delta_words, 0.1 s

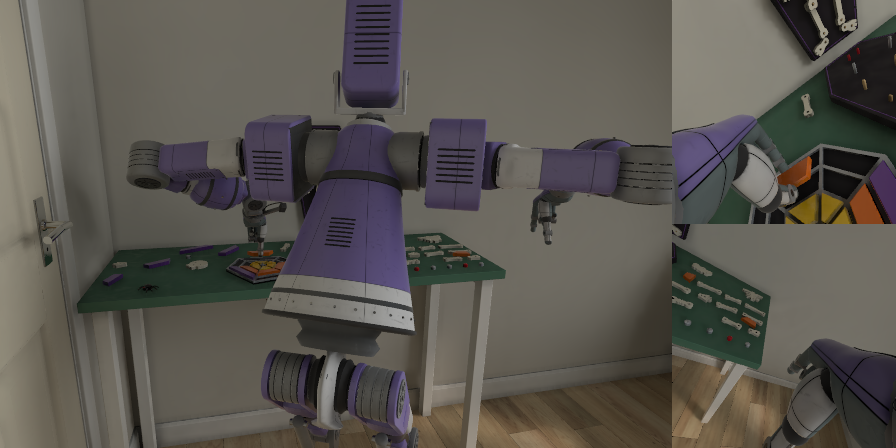R 537 308 1120, 0 100 0, 11 0 99, 72, tips 15 -12 123, 15 106 124, 6 44 74, -10 40 66. L -230 426 1319, 0 100 1, 18 1 -98, 7, tips 15 -31 124, 15 -62 126, 7 -45 62, -11 -43 56. Base. Camera 469, 0 25 97, 100 -1 0

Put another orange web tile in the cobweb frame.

R close 1t500500500i500500500m500500500r500500500 L left 1 down 10 near 2 tipaway 0 close 7t501485495i502514495m500500500r500500500 B500500500
